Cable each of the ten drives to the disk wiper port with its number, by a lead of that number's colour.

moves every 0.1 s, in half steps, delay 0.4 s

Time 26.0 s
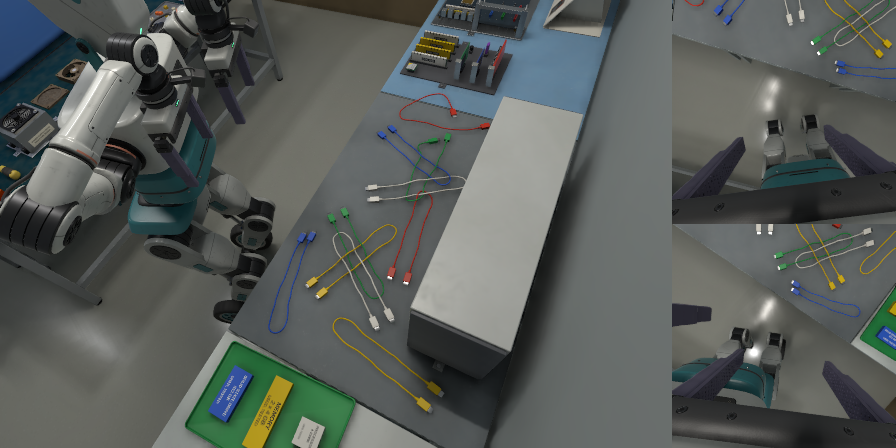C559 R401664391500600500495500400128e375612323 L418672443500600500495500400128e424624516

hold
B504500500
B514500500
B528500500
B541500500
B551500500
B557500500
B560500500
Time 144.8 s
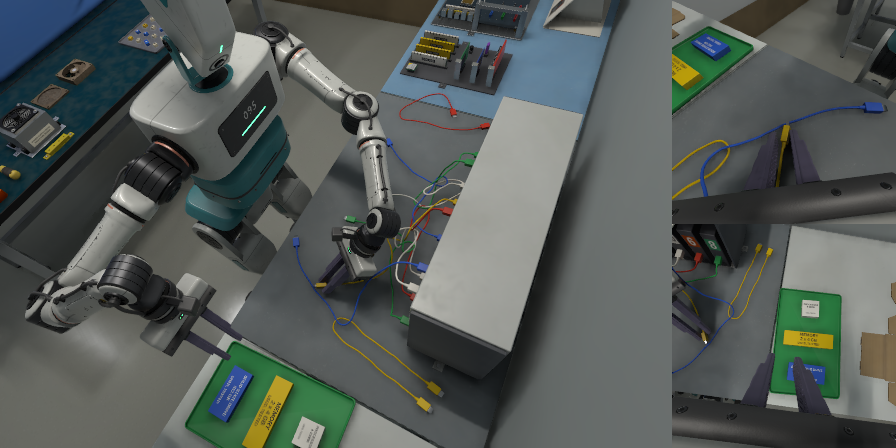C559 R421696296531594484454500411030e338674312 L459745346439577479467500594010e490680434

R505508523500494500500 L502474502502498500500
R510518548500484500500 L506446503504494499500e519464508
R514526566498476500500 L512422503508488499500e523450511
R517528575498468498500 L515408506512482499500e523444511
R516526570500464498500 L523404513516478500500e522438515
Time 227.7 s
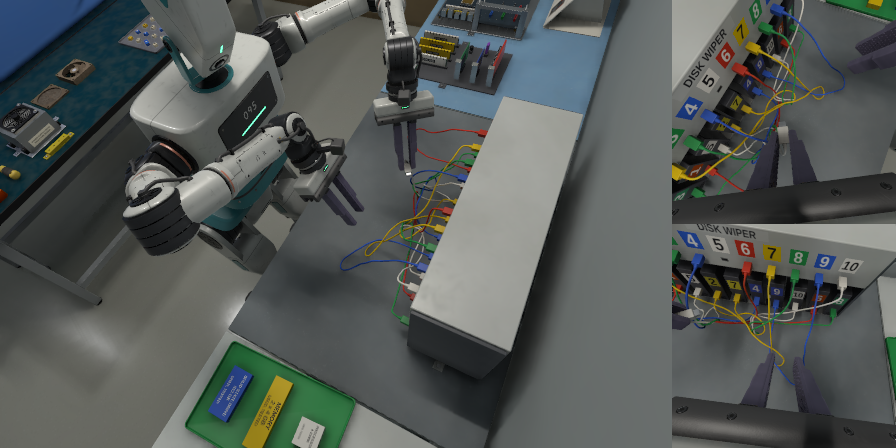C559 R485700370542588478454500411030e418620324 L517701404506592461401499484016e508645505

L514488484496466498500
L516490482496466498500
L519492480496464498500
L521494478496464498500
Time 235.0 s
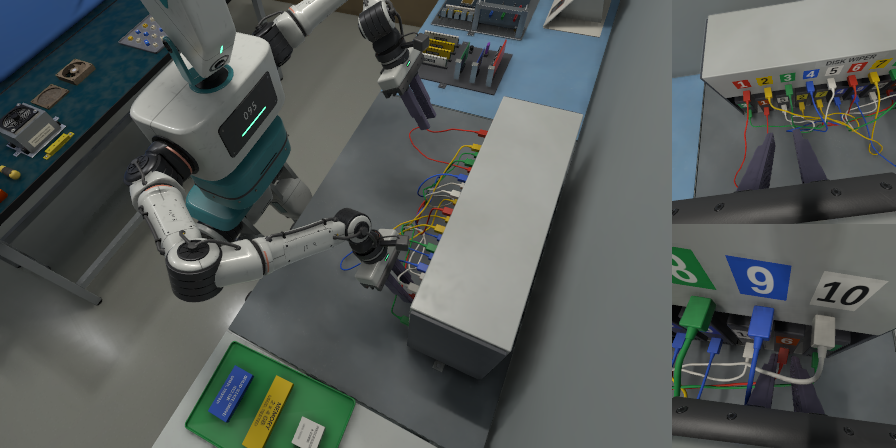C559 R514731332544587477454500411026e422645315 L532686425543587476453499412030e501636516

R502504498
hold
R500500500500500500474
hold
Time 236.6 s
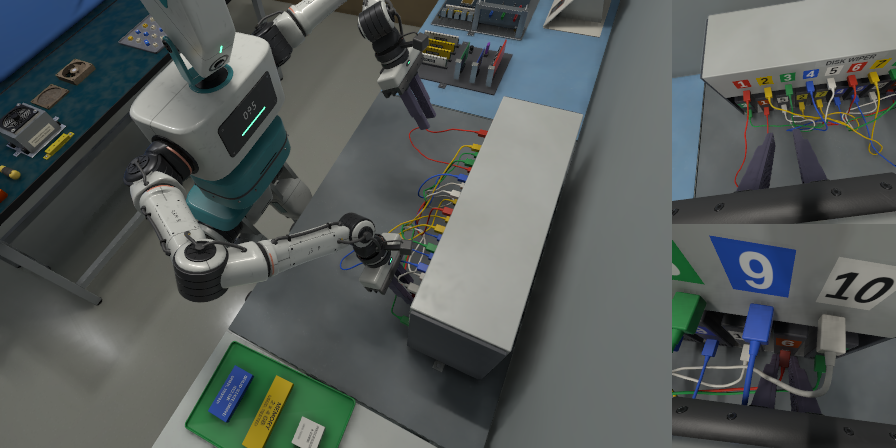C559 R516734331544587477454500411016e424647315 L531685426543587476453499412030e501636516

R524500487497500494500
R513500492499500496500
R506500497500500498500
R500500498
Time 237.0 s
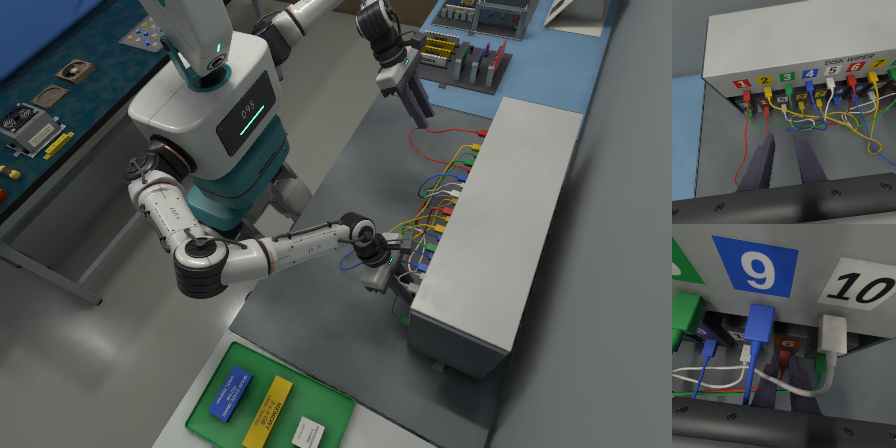C559 R516734331544587476454500411016e424647316 L531685426543587476453499412030e501636516

R500500500500500498500
L500500498
hold
hold
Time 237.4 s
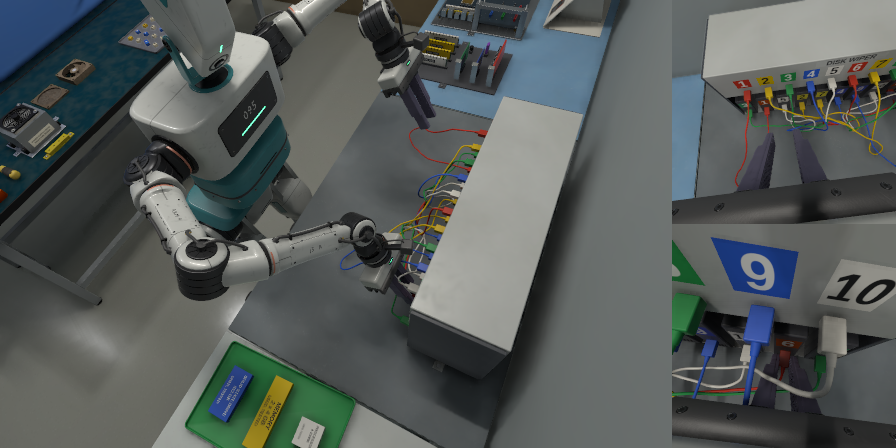C559 R516734331544587477454500411016e424647316 L532686426543587476453499412030e501636516

R500500500500500500511
hold
hold
hold
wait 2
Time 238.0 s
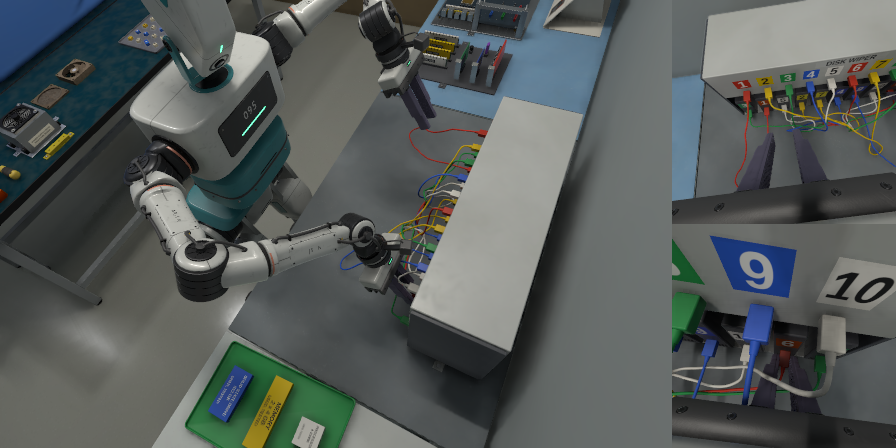C559 R516734331545586477454500411016e424647315 L532686425543587476453499412030e501636516

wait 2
R498496500
R489480505
R476462513
R457446519
R441436523e457456487
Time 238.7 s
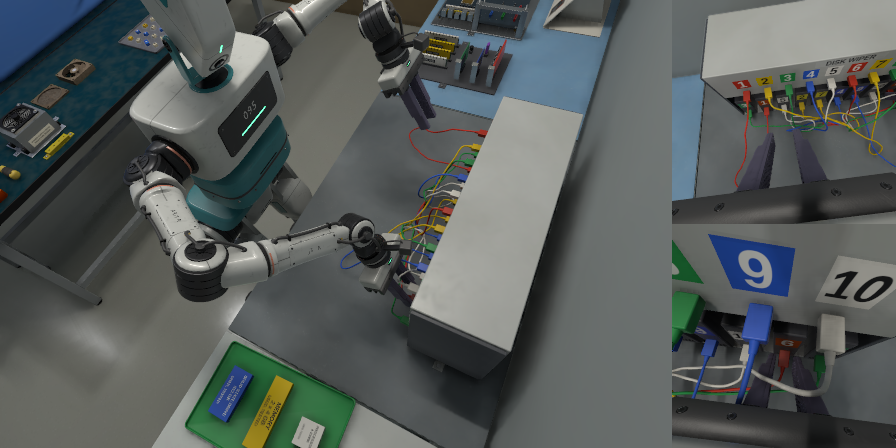C559 R516734331544587477454500411027e424647315 L532686425543587476453499412030e501636516

R435432524e451452488
R435432522500500502503
R436432516
R434430510 L500500500
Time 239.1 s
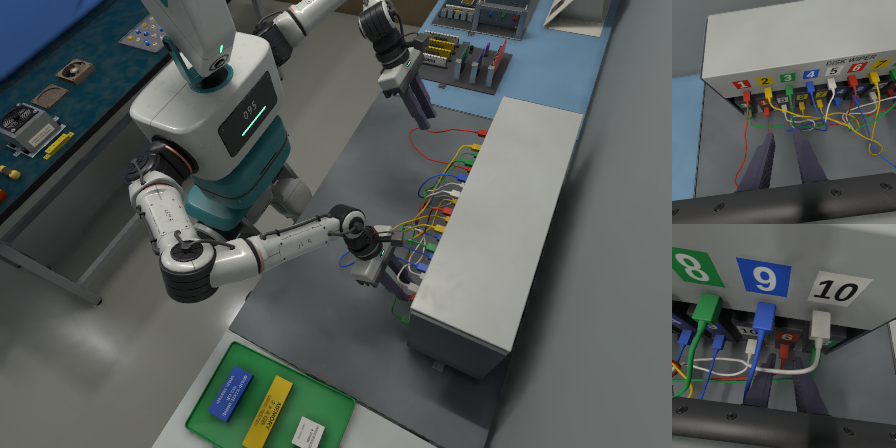C559 R509724334545586477454500411027e416639313 L532686425543587476453499412030e501636516

R432430500
R431434489e425478487
R430442477
R431450469
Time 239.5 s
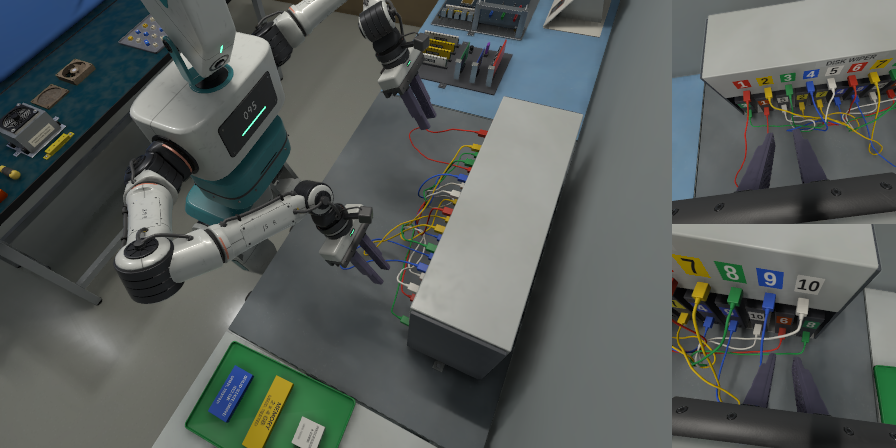C559 R494709339545586477454500411030e404632310 L532686425543587476453499412030e501636516

R443462471
R460474479
R479488489
hold
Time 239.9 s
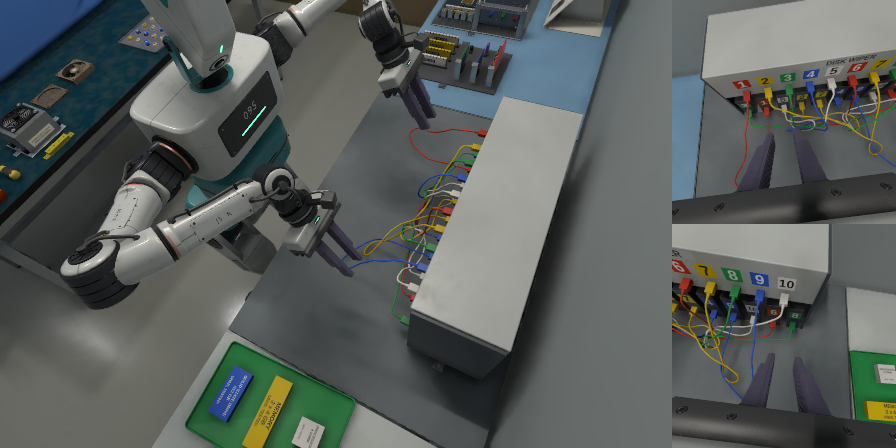C559 R479695335545586477454500411030e386630306 L532686426543587476453499412030e501636516

R500500498
hold
hold
hold
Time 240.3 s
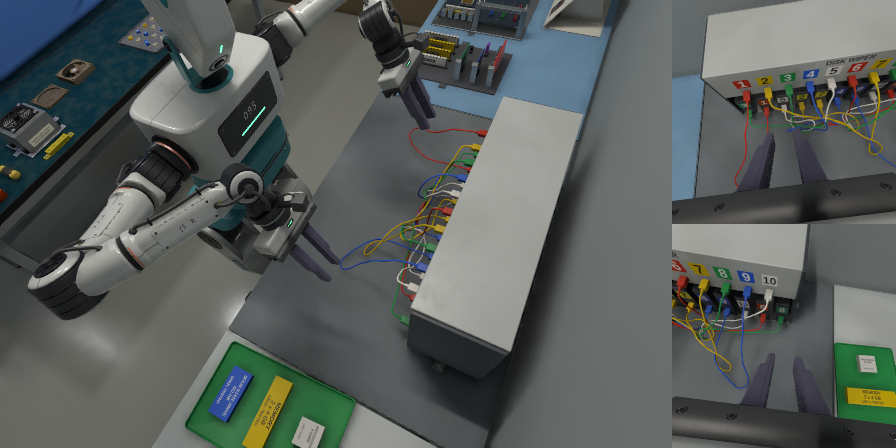C559 R471690332545587477454500411030e379632305 L532686426543587476453499412030e501636516

hold
hold
hold
hold
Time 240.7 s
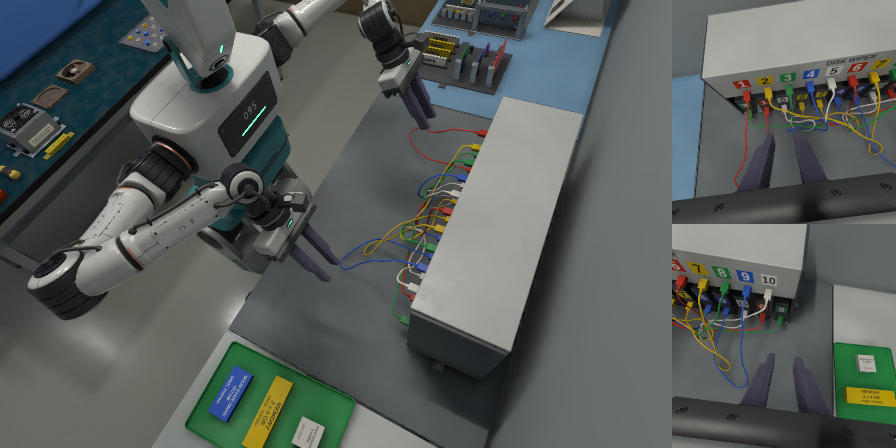C559 R471690332544587477454500411030e379632305 L532686426543587476453499412030e501636516

hold
hold
hold
hold
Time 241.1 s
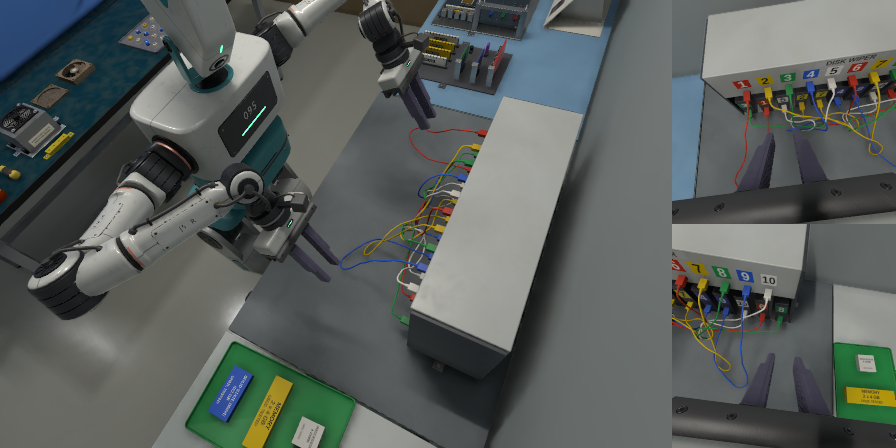C559 R471690332544587477454500411030e379632305 L532686425543587476453499412030e501636516

hold
hold
hold
hold
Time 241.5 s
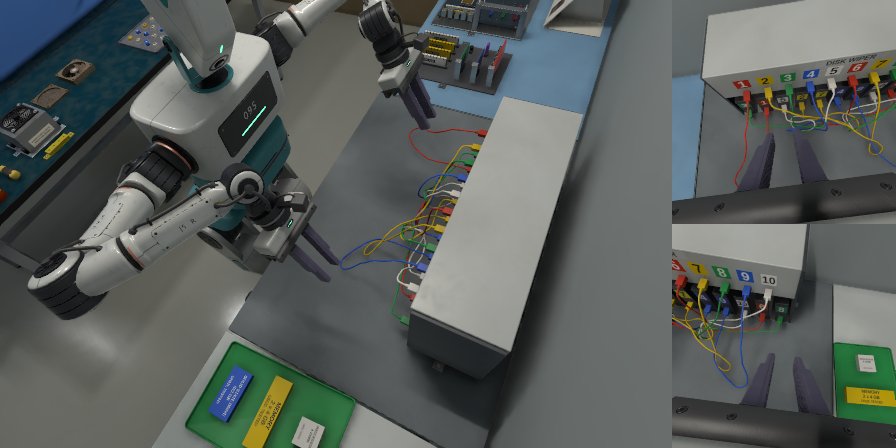C559 R471690332544587477454500411030e379632305 L532686425543587476453499412030e501636516

done
